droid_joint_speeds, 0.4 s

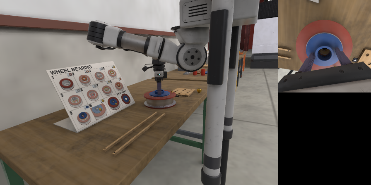R joints -30 108 93 140 82 74 -136, 480 -203 79, 1 -1 -100, 45 -89 1, 68. Torso joints 625. Base. Camera 37 624 324, 56 -79 -25, -82 -56 -7

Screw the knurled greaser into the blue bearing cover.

[0.19, 0.07, -0.14, -0.08, -0.17, 0.05, -0.09, 0.62, 0.000, 0.000, 0.000, 0.000]
